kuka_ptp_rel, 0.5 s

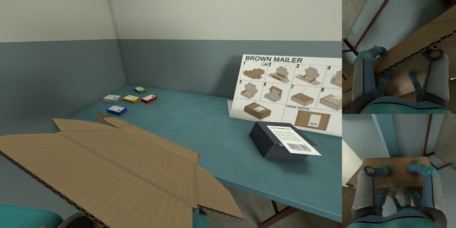R joints 33 8 -107 89 -49 -82 -10, 299 52 781, 89 38 -26, -46 77 -45, 57, tips 0 -31 123, 34 0 122, 0 39 122, -43 0 123. L joints 3 34 -72 104 -61 -68 12, 331 190 758, 93 2 -37, -2 100 -1, 78, tips 0 53 123, 43 0 123, 0 -38 123, -43 0 121. Torso joints 505. Base. Head 21 35. Camera 156 31 1117, 77 29 -56, 35 -94 0

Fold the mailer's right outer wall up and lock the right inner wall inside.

R: PTP_REL {A1 0.55, A2 2.10, A3 -1.98, A4 3.15, A5 -2.81, A6 0.78, A7 1.20}
R: GRIP(64.1)
R: SET_thumb({thumb_x 0.0, thumb_y -12.1, thumb_z 1.0})
R: SET_index({index_x 11.0, index_y 0.0, index_z 0.9})
R: SET_middle({middle_x 0.0, middle_y 6.6, middle_z 1.2})
R: SET_ring({ring_x -4.8, ring_y 0.0, ring_z 0.5})
L: PTP_REL {A1 0.85, A2 -0.59, A3 0.52, A4 -1.27, A5 0.77, A6 0.75, A7 0.00}
L: GRIP(79.9)
L: SET_thumb({thumb_x 0.0, thumb_y -3.4, thumb_z 0.0})
L: SET_index({index_x 4.5, index_y 0.0, index_z 0.2})
L: SET_middle({middle_x 0.0, middle_y -4.4, middle_z 0.0})
L: SET_ring({ring_x -5.0, ring_y 0.0, ring_z 1.3})
